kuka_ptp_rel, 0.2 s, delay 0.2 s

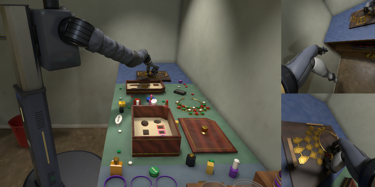R joints 60 3 -63 46 23 -56 48, 731 -35 807, 5 0 -100, 100 -2 5, 6, tips 18 31 107, 18 59 109, 6 45 62, -10 43 56, -22 42 51. L joints -5 66 38 129 72 -96 23, 397 414 1063, 0 0 -100, -100 0 0, 96, tips 15 12 123, 21 -106 124, 4 -106 125, -13 -107 122, -28 -104 102. Torso joints 687. Base. Camera -352 -1050 1290, 64 67 -39, 73 -68 2

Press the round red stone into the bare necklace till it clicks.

R: PTP_REL {A1 -0.01, A2 0.03, A3 0.01, A4 0.33, A5 -0.08, A6 -0.30, A7 0.12}
R: GRIP(10.2)
R: SET_thumb({thumb_x 1.0, thumb_y 2.8, thumb_z 0.0})
R: SET_middle({middle_x 0.0, middle_y -1.0, middle_z 4.0})
R: SET_ring({ring_x 0.0, ring_y -1.3, ring_z 4.4})
R: SET_little({little_x -0.6, little_y -0.8, little_z 3.9})
L: PTP_REL {A1 -0.01, A2 -0.01, A3 -0.02, A4 -0.07, A5 -0.02, A6 0.04, A7 -0.06}
